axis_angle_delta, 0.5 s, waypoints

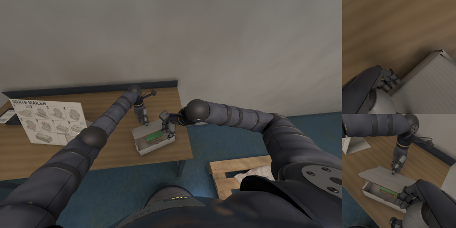R 378 -49 1049, -27 29 -92, 95 22 -21, 25, tips 15 26 124, 21 67 125, 4 67 125, -13 67 122, -27 70 109. L 563 57 900, -71 -9 -69, -69 -9 72, 65, tips 15 -7 124, 21 -87 126, 4 -87 125, -13 -87 122, -27 -88 110. Base. Head -12 52. Camera 125 -16 1520, 61 -12 -79, -20 -98 0

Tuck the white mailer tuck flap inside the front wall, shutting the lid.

right position: -2.5 11.2 2.5; rotation: -0.57 0.81 -0.15 17.7; gripper: 2.6; thumb: 0.0 -0.1 0.0; ring: 0.0 0.0 0.0; little: 0.0 0.0 0.0
left rotation: 0.08 -0.99 0.11 0.3; gripper: 6.3; thumb: 0.0 -0.2 0.0; index: 0.0 0.0 0.0; middle: 0.0 0.1 0.0; ring: 0.0 0.0 0.0; little: 0.0 -0.1 0.0
base: 0.0 0.0 -0.1
